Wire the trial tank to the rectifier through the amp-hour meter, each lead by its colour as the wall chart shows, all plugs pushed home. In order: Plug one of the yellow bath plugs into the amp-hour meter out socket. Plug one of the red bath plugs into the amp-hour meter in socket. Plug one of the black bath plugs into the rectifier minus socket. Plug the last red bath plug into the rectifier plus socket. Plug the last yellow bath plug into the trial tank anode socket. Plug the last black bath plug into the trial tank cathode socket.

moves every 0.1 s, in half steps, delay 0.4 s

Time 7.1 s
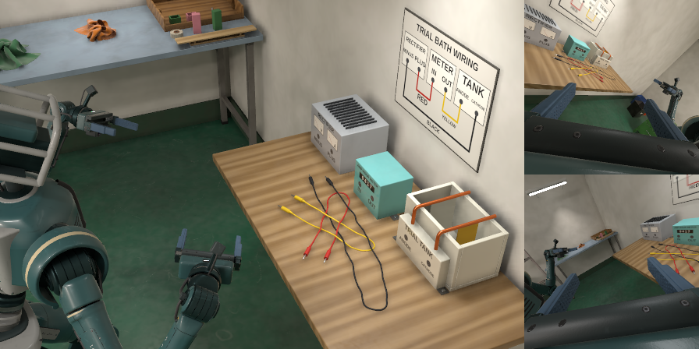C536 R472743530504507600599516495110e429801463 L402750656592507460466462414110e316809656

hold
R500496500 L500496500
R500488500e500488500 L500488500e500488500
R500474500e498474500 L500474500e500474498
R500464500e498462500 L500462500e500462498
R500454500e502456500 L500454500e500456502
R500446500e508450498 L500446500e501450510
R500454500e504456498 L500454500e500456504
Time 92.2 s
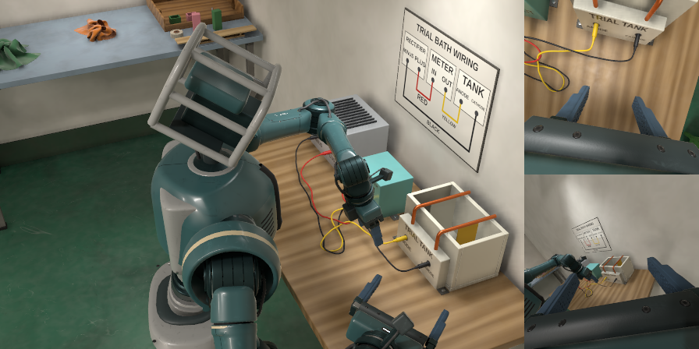C536 R563702443553507584583516446110e493761406 L568770559528595510535500406070e538725626

hold
hold
hold
hold
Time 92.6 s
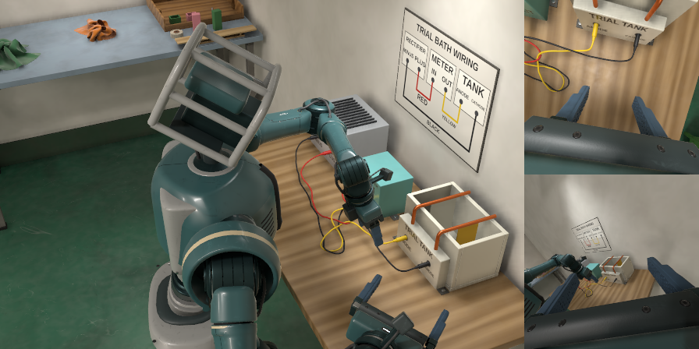C536 R563702443553507584583516446110e493761406 L568770559528596510535500406070e538725626

hold
hold
hold
hold
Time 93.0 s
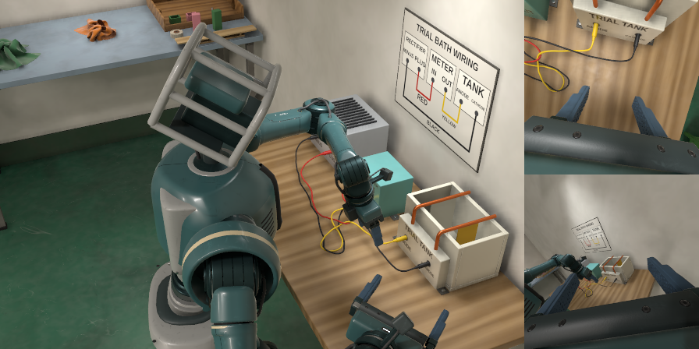C536 R563702443553507584583516446110e493761406 L568770559528596510535500406070e538725626

done
